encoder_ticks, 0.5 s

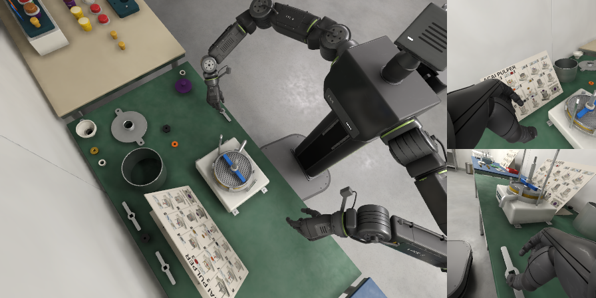R joints 61 69 -92 82 135 -55 -63, 421 -324 817, -34 23 -91, 55 84 0, 23, tips 13 15 105, 13 64 106, 5 37 63, -8 33 56, -18 32 50. L joints 127 82 -116 128 85 -53 63, 459 238 1103, 3 -45 -89, -100 -6 0, 26, tips 13 -13 105, 13 -66 105, 5 -37 62, -8 -34 55, -18 -33 50. Torso joints 731. Base. Camera 738 203 1844, -21 -30 -93, -91 42 7
2742,2837,997,2982,3584,1417,1330,23,13,15,105,13,64,106,5,37,63,-8,33,56,-18,32,50,3495,2983,728,3509,3012,1442,2762,26,13,-13,105,13,-66,105,5,-37,62,-8,-34,55,-18,-33,50,731,0,0,2048

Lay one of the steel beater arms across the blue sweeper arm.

2725,2817,997,2956,3587,1421,1315,22,13,14,105,13,64,106,5,37,63,-9,34,55,-18,32,49,3495,2982,728,3509,3012,1442,2761,26,12,-13,105,13,-66,105,6,-37,62,-9,-34,55,-18,-33,50,731,0,0,2048
